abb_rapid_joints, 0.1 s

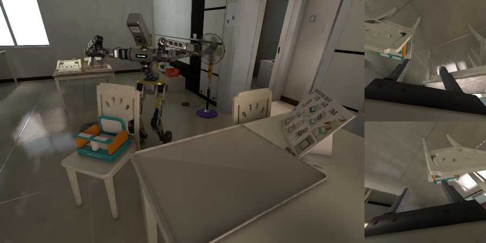R joints 98 70 -67 126 92 -101 55, 388 -276 1029, 38 0 -93, 0 100 0, 80. L joints 133 70 -107 126 97 -88 54, 392 273 1027, 38 -1 -93, 0 100 -1, 79. Torso joints 327. Base. Camera 1771 790 1335, -87 -20 -46, -24 97 2
T_ROB_R: MoveAbsJ [98.3,70.3,-67.1,126.1,92.1,-100.8,55.2], vmax, fine, tool0;
T_ROB_R: g_MoveTo 80.0;
T_ROB_L: MoveAbsJ [133.2,70.4,-107.2,125.8,97.4,-87.9,54.1], vmax, fine, tool0;
T_ROB_L: g_MoveTo 78.7;
Set_torso [327.2];
Set_base [0.0,0.0,0.0];

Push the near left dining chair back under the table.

T_ROB_R: MoveAbsJ [98.9,70.1,-67.0,125.7,92.5,-101.3,55.1], vmax, fine, tool0;
T_ROB_L: MoveAbsJ [133.6,70.2,-106.9,125.4,98.0,-88.4,53.9], vmax, fine, tool0;
Set_torso [303.3];
